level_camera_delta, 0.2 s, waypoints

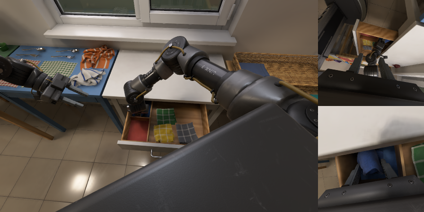R -124 700 413, -10 92 38, 99 11 -2, 57. L -325 446 318, 70 71 -4, 6 0 100, 46. Base. Head -26 57. Camera 1405, 0 84 54, 100 0 0

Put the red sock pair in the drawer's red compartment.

R501498499500500500500 L500500500
